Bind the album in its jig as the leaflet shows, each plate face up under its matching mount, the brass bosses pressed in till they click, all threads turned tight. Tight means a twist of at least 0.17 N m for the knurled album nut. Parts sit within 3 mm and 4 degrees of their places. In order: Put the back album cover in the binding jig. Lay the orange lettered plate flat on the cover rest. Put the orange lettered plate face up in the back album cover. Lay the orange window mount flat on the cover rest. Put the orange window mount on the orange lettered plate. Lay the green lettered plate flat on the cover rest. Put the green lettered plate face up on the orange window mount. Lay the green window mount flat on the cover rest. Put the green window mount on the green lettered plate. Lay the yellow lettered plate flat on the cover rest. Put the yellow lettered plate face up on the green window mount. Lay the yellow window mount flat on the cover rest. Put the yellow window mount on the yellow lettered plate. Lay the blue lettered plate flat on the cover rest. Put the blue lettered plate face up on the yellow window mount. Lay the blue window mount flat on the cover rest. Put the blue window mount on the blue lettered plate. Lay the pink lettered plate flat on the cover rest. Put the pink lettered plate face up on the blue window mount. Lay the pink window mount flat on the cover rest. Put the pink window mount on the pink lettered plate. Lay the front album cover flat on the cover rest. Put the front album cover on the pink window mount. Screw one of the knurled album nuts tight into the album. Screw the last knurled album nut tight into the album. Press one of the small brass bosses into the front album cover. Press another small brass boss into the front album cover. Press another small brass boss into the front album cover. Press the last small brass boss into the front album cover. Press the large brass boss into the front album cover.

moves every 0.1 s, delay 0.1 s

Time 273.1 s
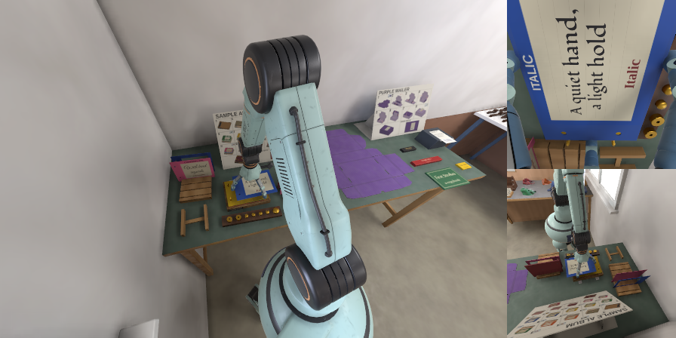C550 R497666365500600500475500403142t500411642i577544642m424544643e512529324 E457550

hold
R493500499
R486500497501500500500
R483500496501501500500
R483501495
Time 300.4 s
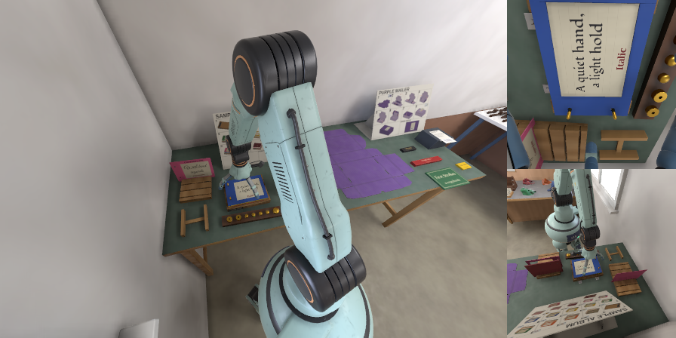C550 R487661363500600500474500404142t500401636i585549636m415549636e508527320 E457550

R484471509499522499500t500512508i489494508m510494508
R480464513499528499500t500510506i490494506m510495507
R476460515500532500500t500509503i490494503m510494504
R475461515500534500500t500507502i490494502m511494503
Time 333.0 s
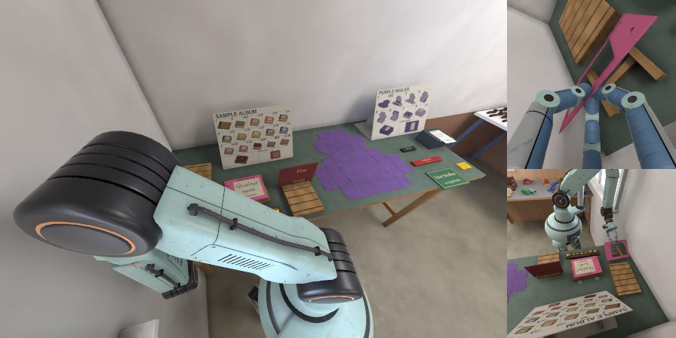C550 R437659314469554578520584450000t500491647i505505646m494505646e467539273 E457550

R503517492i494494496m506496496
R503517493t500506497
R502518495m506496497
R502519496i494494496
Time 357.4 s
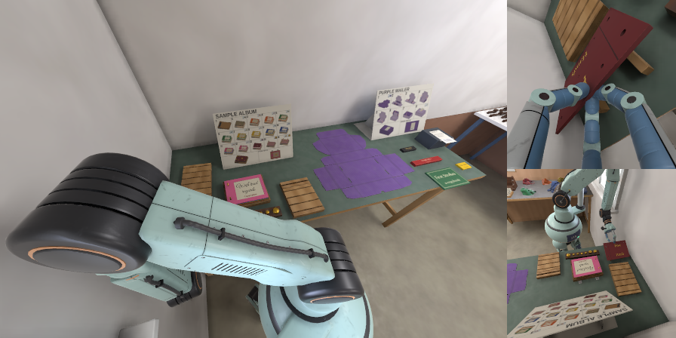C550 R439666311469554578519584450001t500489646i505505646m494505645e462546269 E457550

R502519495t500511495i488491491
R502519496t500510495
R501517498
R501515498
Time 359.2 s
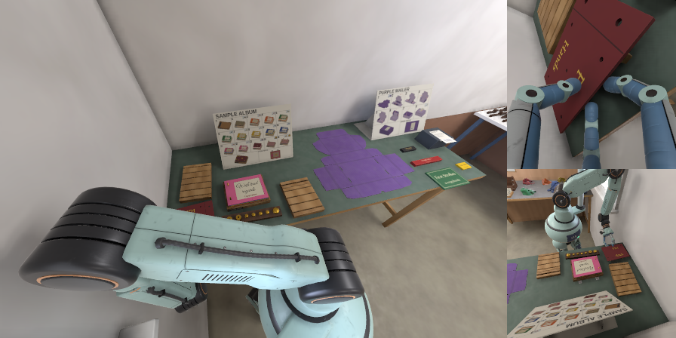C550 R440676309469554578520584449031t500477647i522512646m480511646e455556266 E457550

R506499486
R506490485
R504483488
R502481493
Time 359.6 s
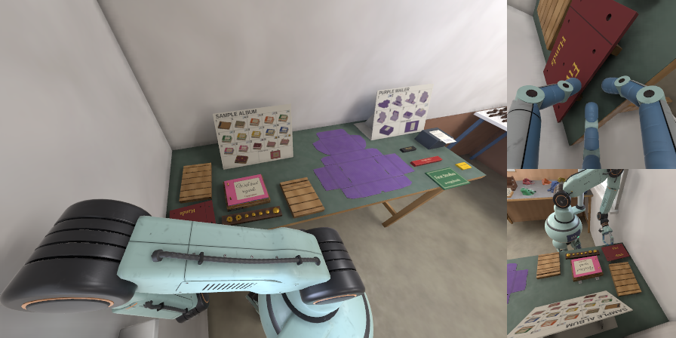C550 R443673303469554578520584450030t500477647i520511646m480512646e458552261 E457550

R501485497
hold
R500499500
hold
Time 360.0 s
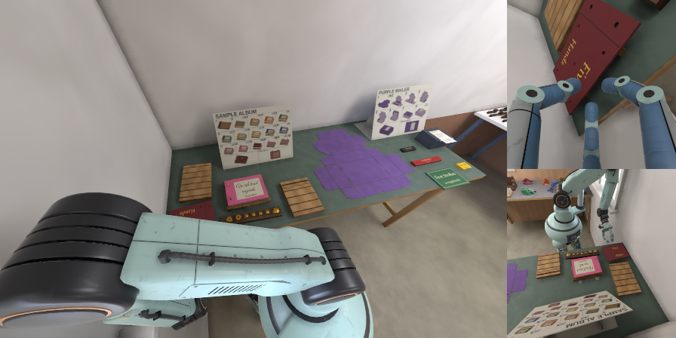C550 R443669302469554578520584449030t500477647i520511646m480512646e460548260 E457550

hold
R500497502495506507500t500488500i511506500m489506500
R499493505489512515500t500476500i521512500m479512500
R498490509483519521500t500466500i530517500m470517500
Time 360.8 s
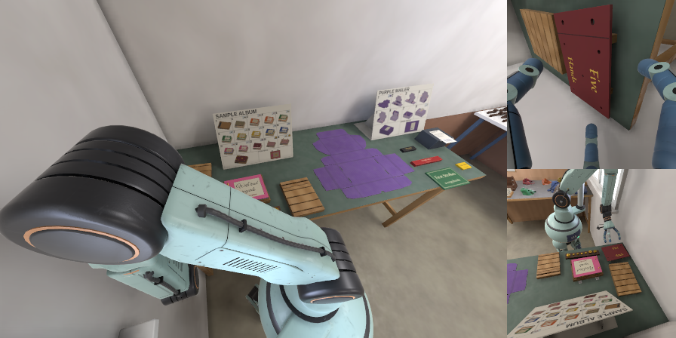C550 R442662307475571566450548428142t500419646i569540646m431540646e474532273 E457550

R498486512478535525500t500478486m478513486
R498487512479535522500t500487491i512507491
R498489512480536520500
R499492512480538518500
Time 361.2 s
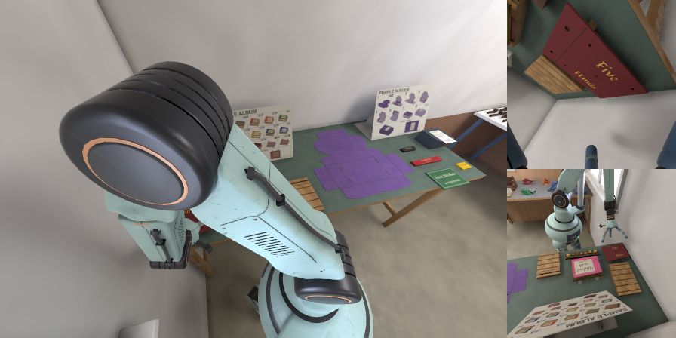C550 R441657311480582554411508454142t500398634i590552633m410552633e483525279 E457550

R498495512481539518500t500499499
R498500512482540516500t500499499
R498504512482541514500
R498507512482542512500
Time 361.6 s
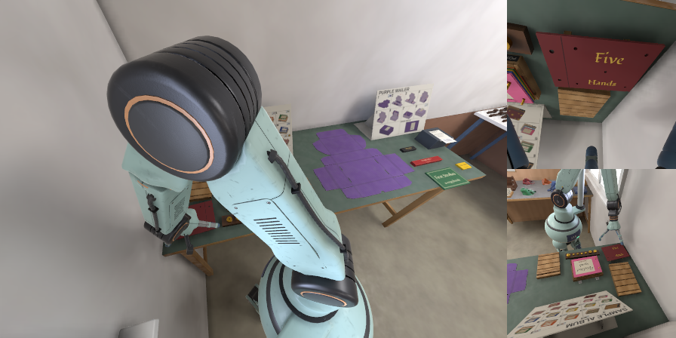C550 R441656316486591539404478516142t500396632i590552632m410552632e489522285 E457550

R499510512483542510500
R499512512484543508500
R498512512485544506500
R498512511486544504500
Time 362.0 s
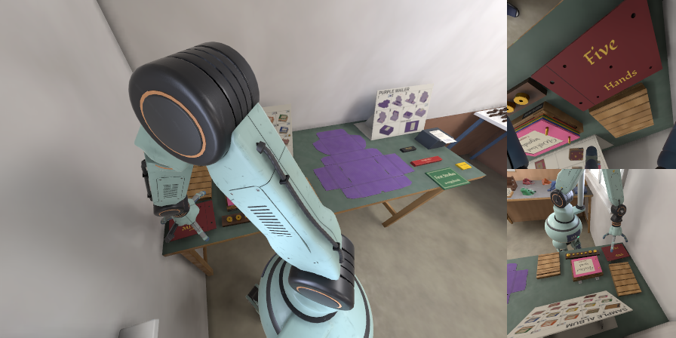C550 R440660321493597521440479577142t500396631i590552632m410552632e488525293 E457550

R498512511487544503500
R499513511487545501500
R499516510489541499500
R499521507493528499500
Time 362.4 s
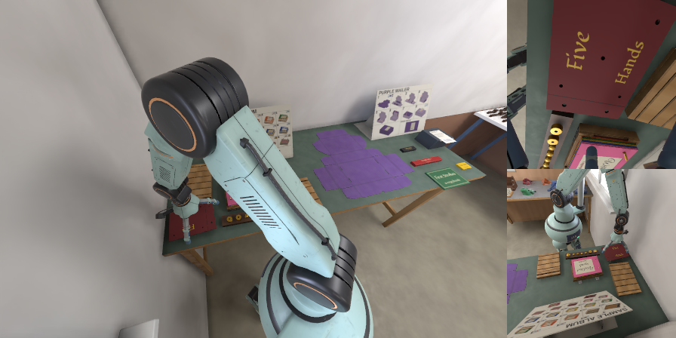C550 R439667326499600503511498599142t500396631i590552632m410552632e482533303 E457550

R500522503497512500500
R501514501499504500500
R500505500
hold
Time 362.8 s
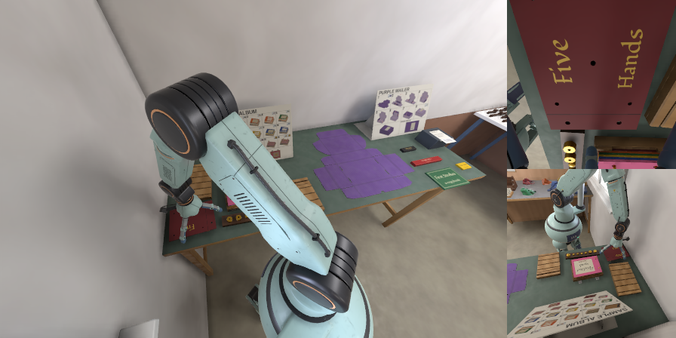C550 R439673327500600499522501597142t500396631i590552632m410552632e479537306 E457550

hold
R498504500500498500500t500506505i494497504m505497503
R496509500t500512510i489494509m510494508
R496510500500499500500t500512509i490494508m510494508
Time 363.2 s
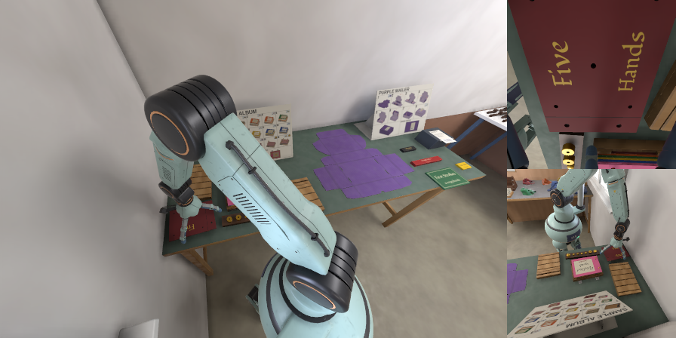C550 R438675327500600499521500598142t500399634i588551634m412551634e479538306 E457550

R498508500t500512508i490494508m510494508
R500504500t500512507i488493507m512493508
Ri490494506m510494506
Rt500498499i497498502m502499501
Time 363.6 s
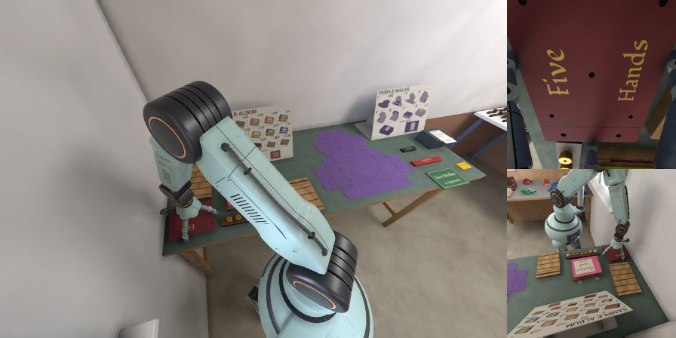C550 R438677327500600500520500598142t500412643i578546642m423544643e477540307 E457550

Rt500501499i493495503m505497502
Rt500505501i488492505m509495504
Rt500507502m510494504
Rt500507503i490494505m509495504
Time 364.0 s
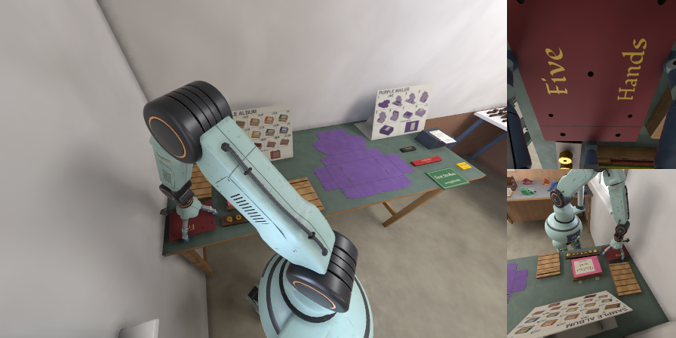C550 R438677327500600500520500598142t500411642i576544643m424543643e477540307 E457550

hold
R500498500500499500500t500507503i491493505
R500488500m507496504
R502475502500496500500
R508463508500486500500
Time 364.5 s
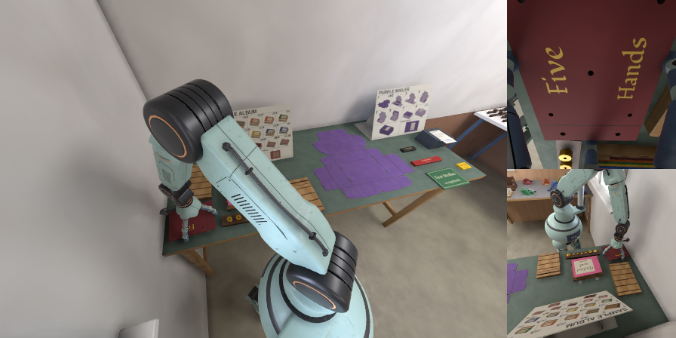C550 R438675327500600500519500598142t500411642i576544643m425543643e478539306 E457550

R514454515500476500500
R519451520499469500500
R522450522499464500500
R524451524500459500500
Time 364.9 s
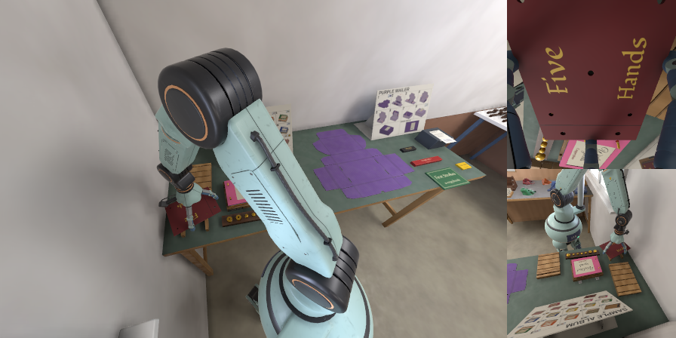C550 R443657333500600500487500599142t500411642i576544643m424543644e490527304 E457550

R527455525500456499500i492492504m507496502
R529462525500454499500
R529471524500454499500
R530481523500454499500m505497502
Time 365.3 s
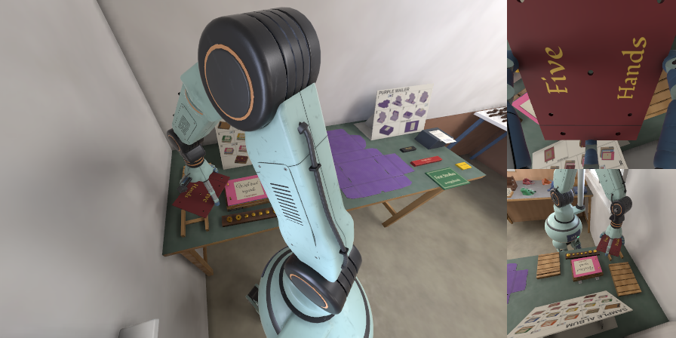C550 R456635345499600500422500563142t500411642i577543643m425543643e507518300 E457550

R532489522500453500500
R533498520500452500500
R533507519500453499500
R534519518500453499500
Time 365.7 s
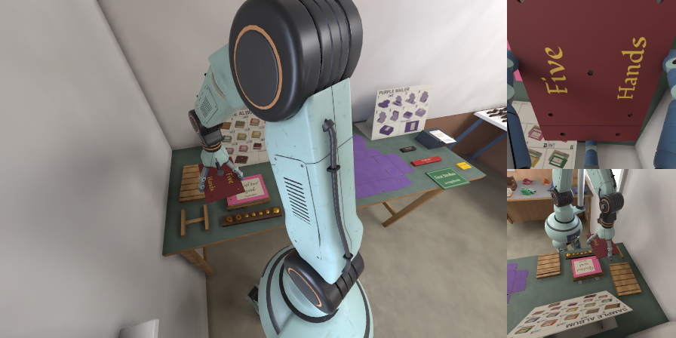C550 R470632354499600500400499496142t500411642i577543643m425543643e512516301 E457550

R534529516500453500500
R534537514500454500500t501508504m504496503
R533543512501455500500
R531547510501458500500
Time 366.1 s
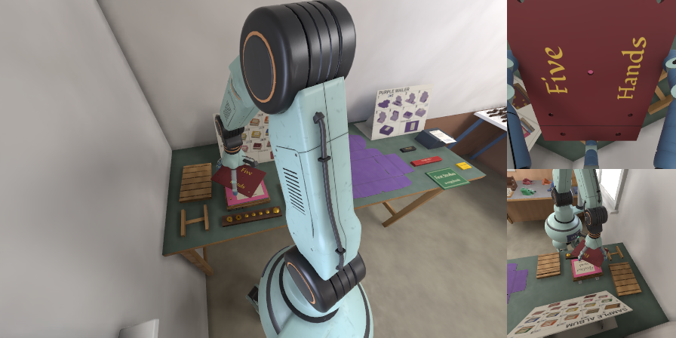C550 R485646361500600499427499431142t500411642i577543643m424543643e513521312 E457550

R528547509501463499500
R522538507501471499500
R515526504500480500500
R508513501500490500500
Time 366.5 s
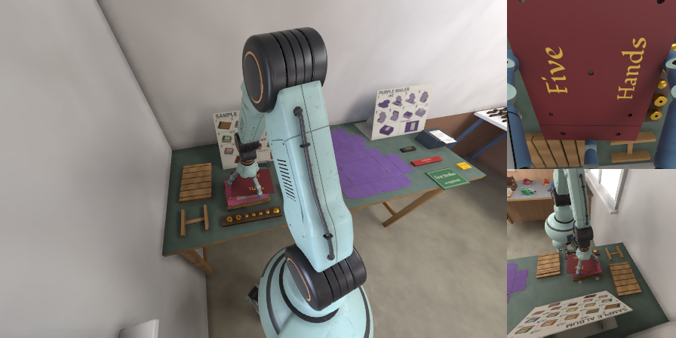C550 R496664365500600499470499405142t500411642i577544643m424542643e512529323 E457550

Ri493492504m505497502
R500500500501500500500
hold
hold
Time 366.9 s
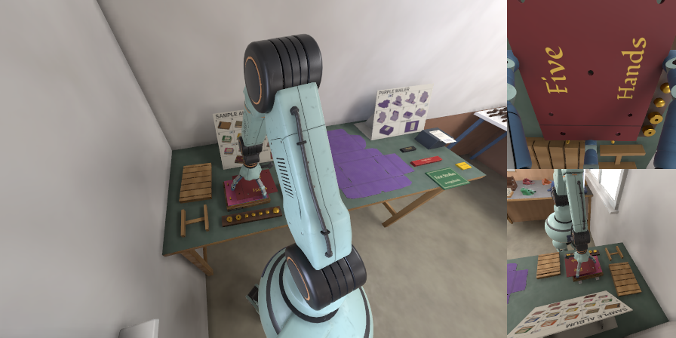C550 R497666365500600500475500403142t500411642i577543643m424542643e512529324 E457550

R493500498
R486500496
R483500495501500499500
R482501495
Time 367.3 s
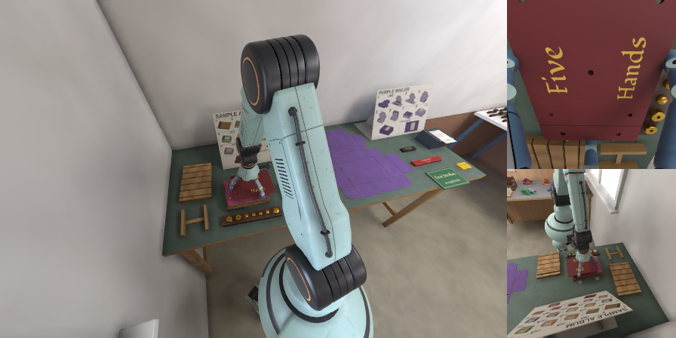C550 R493666364500600500475500403142t500411642i577543643m424542643e509529323 E457550

R484501496501500500500
R487502497
R493501498
hold
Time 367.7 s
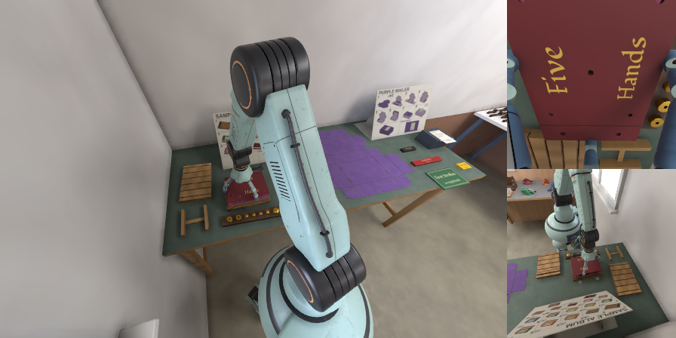C550 R487667363501600501475501403142t500411642i577543643m424542643e506530322 E457550

R500500500
hold
hold
R500502500
R500504500
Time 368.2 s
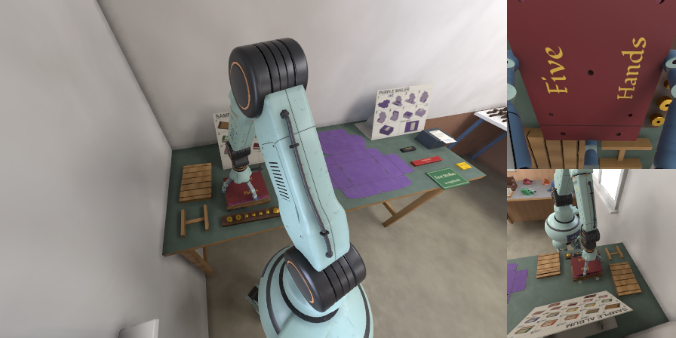C550 R487667363500600501475501403142t500411642i577543643m424542643e506530322 E457550

R500505500
R500506500
R500506500
R500505500
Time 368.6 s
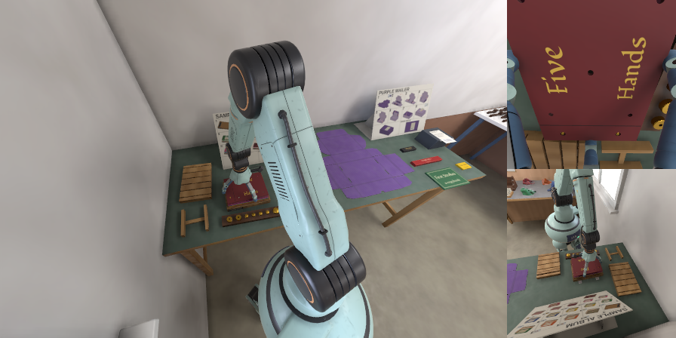C550 R487669363500600501475501403142t500411642i577543643m424542643e506531324 E457550

R500505500
R500505500
hold
hold
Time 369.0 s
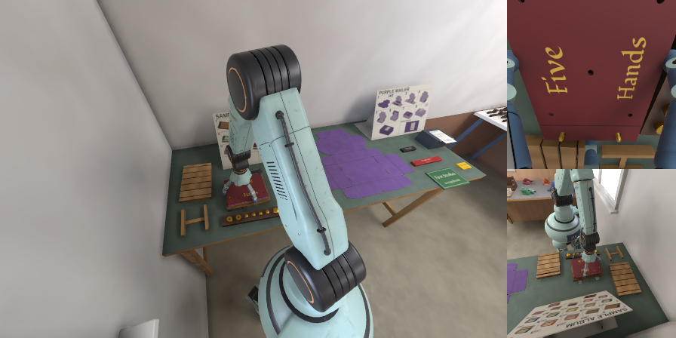C550 R487672362501600501475501403142t500411642i577543643m424542643e505533325 E457550

Rt500508503i494493504m503498502
Rt500503502i497497502m501499501
Rt500499500i500500499m499500500
Rt500497498i502501498m498501498
Rt500496497i504502497m496502497
Rt500491492i508505493m492505492
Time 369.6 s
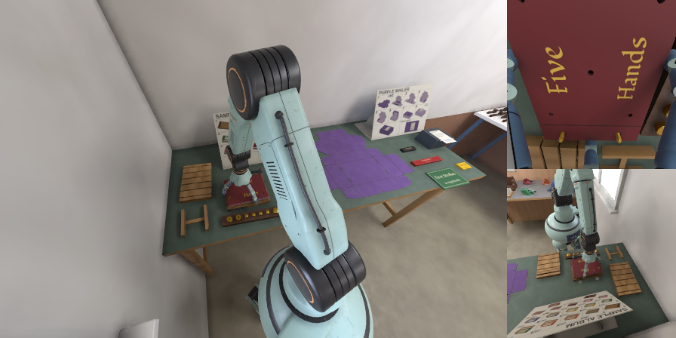C550 R487672363500600501475501403142t500409642i578544641m423543643e505533325 E457550

Rt500493494i506504495m493505494
Rt500496497m495504496
hold
R500493500
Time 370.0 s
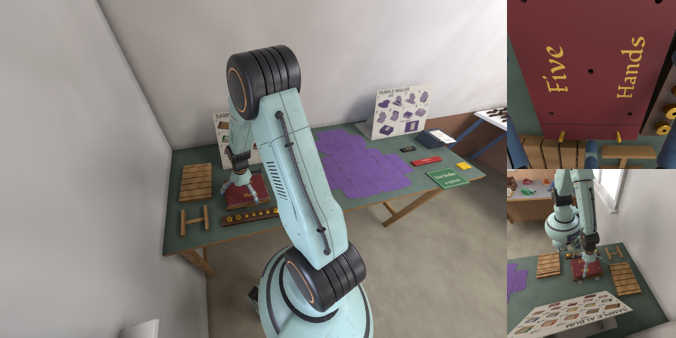C550 R487672363500600501475501403142t500401635i585548636m416548636e505533325 E457550

R500482500
R500478500i501501500
R500479500
R500486500
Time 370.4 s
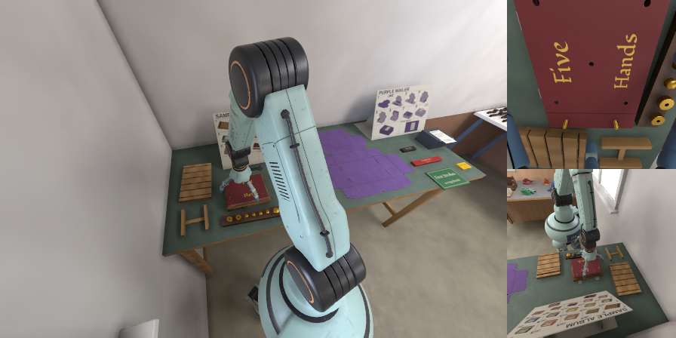C550 R487664363500600502475502403142t500401636i586549636m415549636e508528320 E457550

R500494500
hold
hold
R500494500
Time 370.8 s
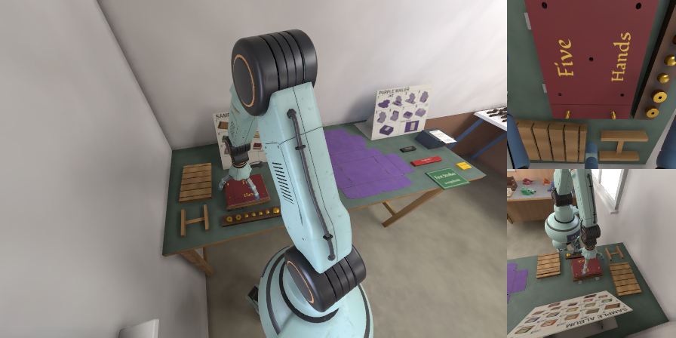C550 R487661363500600501475501403142t500401636i586549636m415549636e508527319 E457550

R500487500
R500485500
R500488500
R500493500
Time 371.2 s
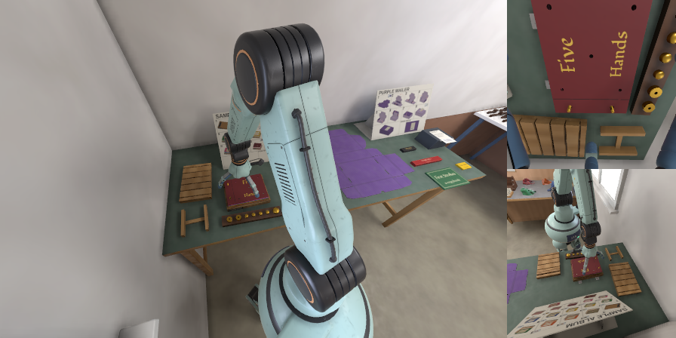C550 R487656363500600501475501403142t500401636i586549636m415549636e510524316 E457550

hold
hold
hold
B496501500
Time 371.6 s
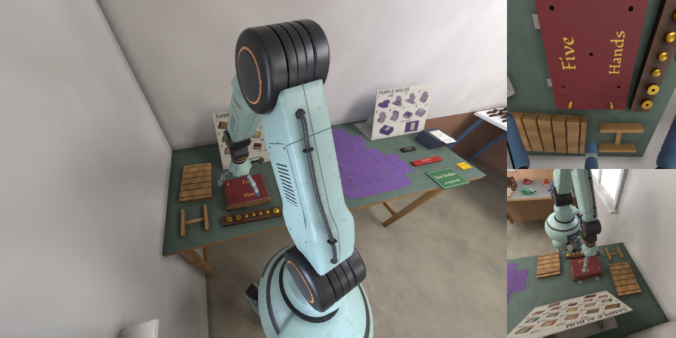C550 R487655362500600501475501403142t500401636i586549636m415549636e510524315 E457550

B483503500
B468506499
B456508499
B454508499
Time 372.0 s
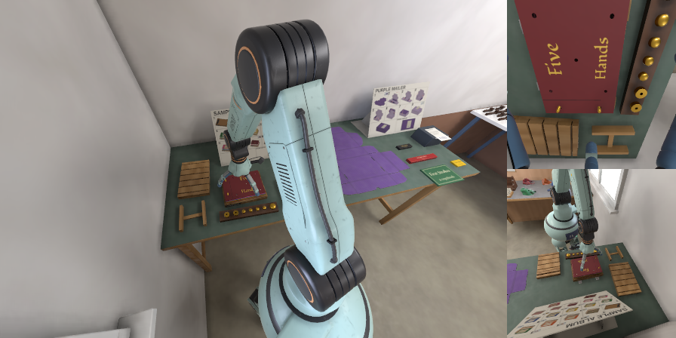C550 R487655362501600501475501403142t500401636i586549636m415549636e510524315 E457550

B459507499
B474505499
B490502499
hold
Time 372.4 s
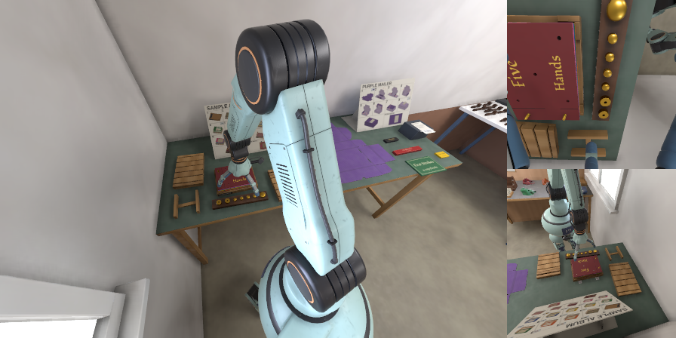C550 R486655363500600502475502403142t500401636i586549636m415549636e510524316 E457550

hold
hold
hold
hold
